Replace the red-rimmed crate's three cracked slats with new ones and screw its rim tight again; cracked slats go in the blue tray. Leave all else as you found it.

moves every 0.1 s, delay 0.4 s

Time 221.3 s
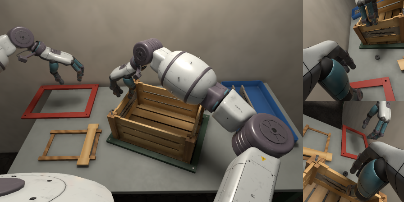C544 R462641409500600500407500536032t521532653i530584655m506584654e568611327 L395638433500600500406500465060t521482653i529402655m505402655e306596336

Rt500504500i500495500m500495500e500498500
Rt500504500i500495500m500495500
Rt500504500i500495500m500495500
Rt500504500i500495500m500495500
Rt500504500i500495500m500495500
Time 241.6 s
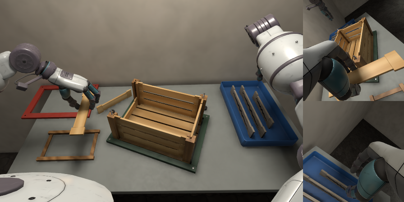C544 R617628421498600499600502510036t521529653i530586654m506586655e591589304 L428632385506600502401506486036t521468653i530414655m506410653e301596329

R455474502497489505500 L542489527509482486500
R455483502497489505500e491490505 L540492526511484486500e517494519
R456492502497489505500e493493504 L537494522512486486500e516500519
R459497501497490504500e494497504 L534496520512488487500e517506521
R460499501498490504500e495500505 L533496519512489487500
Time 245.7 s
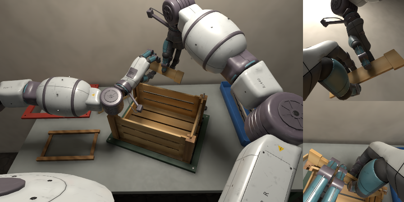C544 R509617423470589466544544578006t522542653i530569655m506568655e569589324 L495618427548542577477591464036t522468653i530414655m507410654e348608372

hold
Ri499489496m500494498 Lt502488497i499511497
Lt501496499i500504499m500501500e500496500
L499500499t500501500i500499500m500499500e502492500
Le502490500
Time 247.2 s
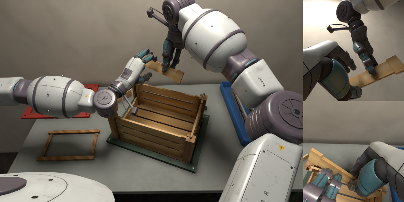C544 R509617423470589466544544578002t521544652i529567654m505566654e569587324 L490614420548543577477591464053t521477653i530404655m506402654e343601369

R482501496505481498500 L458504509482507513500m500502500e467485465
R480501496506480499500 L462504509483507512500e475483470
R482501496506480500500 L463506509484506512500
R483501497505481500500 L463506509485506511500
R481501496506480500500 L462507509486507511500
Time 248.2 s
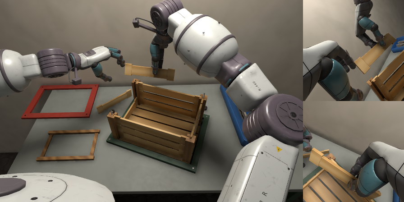C544 R496618421490595469502531595002t522544652i529567654m505566654e569591325 L451618422532588536438548438061t521483653i530402654m506401654e312586340

R481501495506479502500e499507502 L449519510493513510500
R479501495506477502500 L448520510493513510500
R477502494507474502500 L449521510493512510500
R475501494508472503500 L453519510494511509500
R475502493507472503500 L458518508495510508500
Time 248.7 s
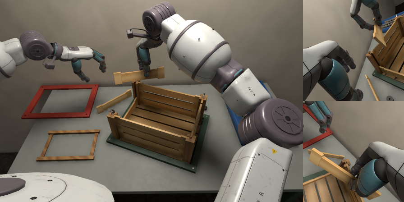C544 R485619419500598478464521591002t522544652i529567654m505566654e568596326 L426626427518597514420523444061t521483653i530402654m506401654e307588335

R476502493507472504500e492515506 L469513506496508507500
R477503494506473504500 L480508504497505505500
R481509495505478504500 L491504501
R486515496503484503500
R493517498502491502500 L500501500500501501500
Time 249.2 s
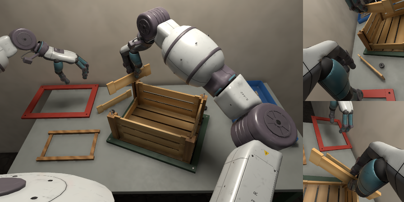C544 R473620417504600493426508566002t522544652i529567654m505566654e566603329 L400636432505600503408506461061t521483653i530402654m506401654e305592334

R497515499
R500510500500499500500
hold
hold
hold
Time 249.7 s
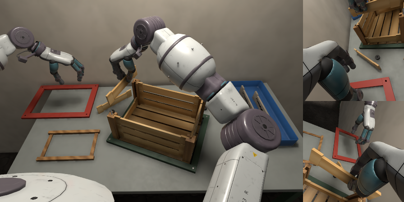C544 R465624415501600502407500538002t522544652i529567654m505566654e562611331 L394638433501600500406501465061t521483653i530402654m506401654e306592335

hold
R500505499501499501500
R501511498503497501500
R502514498504496501500
R502512498504496502500
R501510499503498501500e506507496
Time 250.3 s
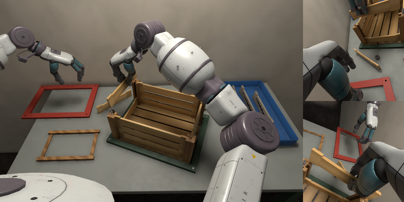C544 R464627415500600503407499536002t522544652i529567654m505566654e562613331 L395638433500600500406500466061t521483653i530402654m506401654e306592335

R500509500e504503497
R499505500501501500500
R498503500500502500500
R498501501500502500500
R498501501500502500500
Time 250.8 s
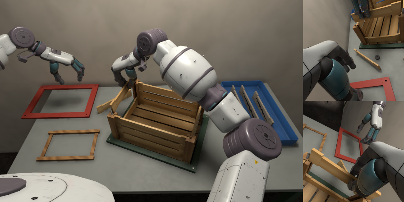C544 R465633414498600508405496531002t522544652i529567654m505566654e565618329 L395638433500600500406500466061t521483653i530402654m506401654e306592335

R500503498
R501505496499499500500
R502506497498499501500
R501505499
R498503500499499501500
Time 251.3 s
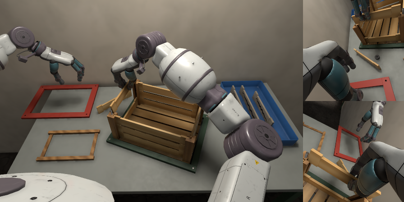C544 R464635415498600509406496533002t521544652i529567654m505566655e565619329 L395638433500600500406500466061t521483653i530402654m506401654e306592335

R497501500499497500500
R496502501499496500500
R496502501499497500500
R498503501
R501502500498500501500
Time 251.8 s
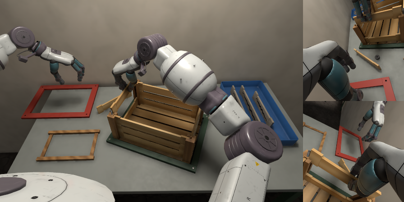C544 R465637414497600508406495533002t521544652i529567654m505566654e566621329 L395638433500600500406500466061t521483653i530402654m506401654e306592335

R502503500498502501500
R502504500498502501500
hold
hold
hold
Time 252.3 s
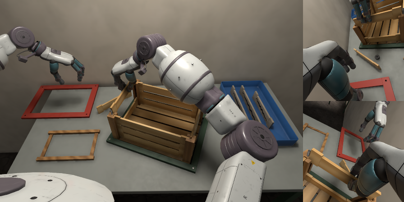C544 R463638415497600505404495529002t521544652i529567654m505566654e564621330 L395638433500600500406500466061t521483653i530402654m506401654e306592335

R501501500
R502503500
R502508500500500501500t500515495
R501513500
R501520500
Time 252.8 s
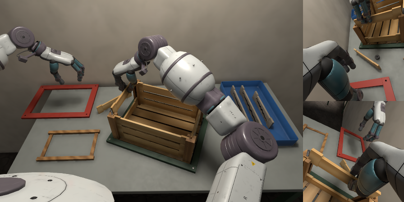C544 R464639415496600504405495531002t521544652i529567654m505566654e564622329 L395638433500600500406500466061t521483653i530402654m506401654e306592335

R501525501e502512497
R500529501e503512496
R500527500
R501525500499500500500
R501522500
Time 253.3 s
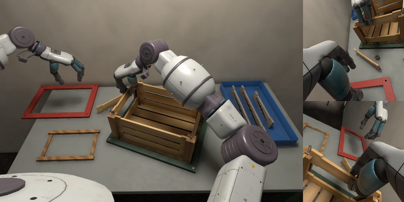C544 R464644415495600504405494531002t521544652i529567654m505566654e565626328 L395638433500600500406500466061t521483653i530402654m506401654e306592335

R500516500
R500510500
R500504500
hold
hold
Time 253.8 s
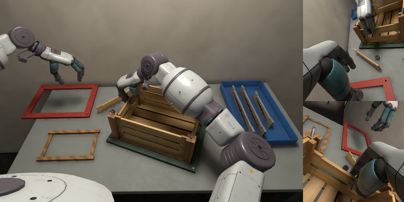C544 R465658415495600503405494531002t521544652i529567654m505566654e565633327 L395638433500600500406500466061t521483653i530402654m506401654e306591335

hold
Lt500501500i500498501m500502500
Lt500507501i498490502m500513496
Lt500518501i495480501m501535475
Lt500526499i493474498m502541451
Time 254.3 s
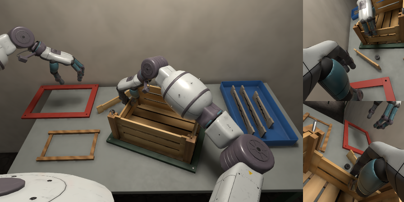C544 R464661415495600503405494531002t521544652i529567654m505566654e565634327 L395638433500600500406500466061t521483653i530402654m506401654e306591335

Lt500524498i494479497m502527452
Lm502511469
Lm501501486
Lm501501493
Lm500500495
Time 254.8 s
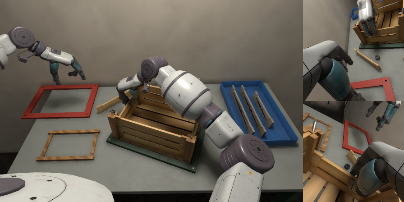C544 R465660415495600503405494531002t521544652i529567654m505566654e565634327 L395638433500600500406500466074t521503654i524377655m507442617e306591335

hold
Rt500509497i500493497m501497498 L499501499500499500500t500493502i499503501
R501501500t500502500i500499500m500499500 L497503499500497500500t500489501i499506501
Rt500499500i500501500m500501500 L494506497500493500500t500487501i499509501
L490510495500488500500t500488500i500510500
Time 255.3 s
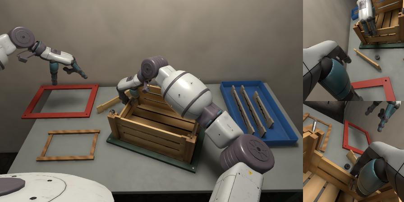C544 R465660415495600503405494531002t521544652i529567654m505566654e565634327 L395638433500600500406500466084t521514652i522373654m509446594e306591335

R500498500t500499500i500501500m500501500 L485515492500483500500t500490500i500506499
R500491500 L481520490500478500500t500490500
R499483500t500496500i500504500m500504500 L479523489500476500500t500491499i500504499
R499475500500501500500t500492500i500511499m500511499e499485504 L479523489500476500500t501490493i500507500
R496473503500502500500t500489500i500513499m500514499e498481505 L481521490501478500500t502489486i500509496
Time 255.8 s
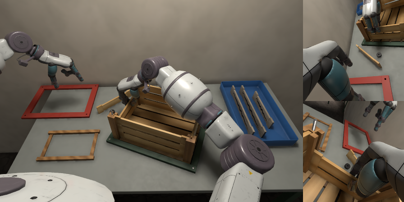C544 R465661415495600503405494531006t521542653i529569655m505568655e565634326 L391641432500600500411500454062t521498653i521386657m508446593e304594332

R491477508500506500500t500489500i501513500m500514500 L485516492501483500500t502490483i501510490
R482485515499511499500 L489512494500487500500t501495489i502509485
R472493524498517498500t500498500 L491511495500489500500t501495492i503509484
R464499531498522498500 L489513495500487501500t500495496i500502499
R459502535499525498500t501502501 L485516493500484501500t500493497i499501505m500500498
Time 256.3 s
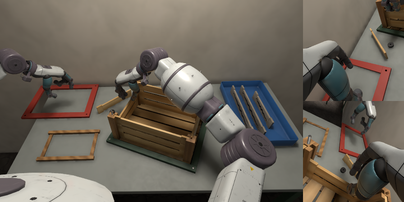C544 R464650416495600503406494533027t521533653i529580654m505580654e565629328 L381653427501600500437500422039t523481644i521397653m508446593e295605319

R461505534500525498500e461482518 L482519491500480500500t500500499i501501497m500499500
R467510529500522498500e465486514 L479523489500476500500t500501500m500500501
R476516521500516499500 L479525488500475500500i501501493m500500501
R487524512501509499500 L481526489500476500500t500501501i499499501
R496530505 L484525492500481501500t500495499i500505498m500500497
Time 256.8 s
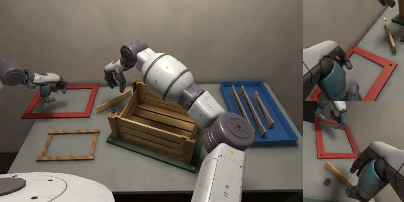C544 R448648431498600500423499564036t521529653i530586654m505586655e551621337 L374660424500600500459500409026t524472633i523406644m509446592e291612313

R500535501 L490525495500487501500t501500500i500502499m500501500
R500536500e503518497 L495523497500493501500t500497499i500502499m500500499e499498498
R500528500 L498518498t500503500i500498500m500500502
R500517500 L499511499i500499500
L500504500500500500500t500502501m500500501
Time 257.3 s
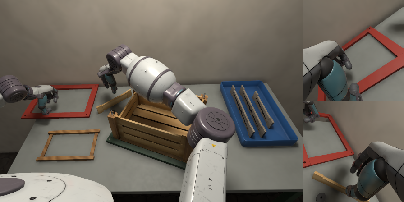C544 R440659438500600500437500578035t522530654i530586654m505586655e539620341 L364673419501600500498500400024t524472633i525410636m509446592e288619305

hold
hold
hold
Re501495500
Re503485501
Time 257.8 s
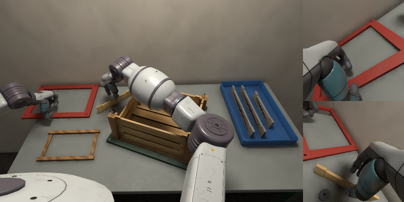C544 R440669439500600500437500578035t522530654i530586654m505586655e540626341 L363679418500600500502500400026t524474633i525409635m508446593e288619304

Re504477501
R499500499e503474501
Re503475500
R500500500
hold
hold
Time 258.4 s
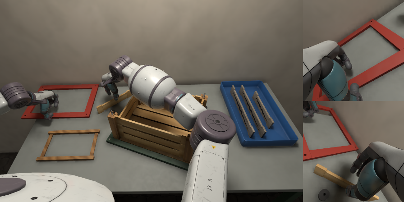C544 R440669438500600500437500578035t522530654i530586654m505586655e541621341 L363679418500600500502500400026t524474634i525409635m508446593e288619304

hold
R501505500t500502500m500499500
R501510500t500505500i500496500m500495500
R501517500t500506500e501507499
R501519500500499500500t500506500i500495500m500495500e501508499
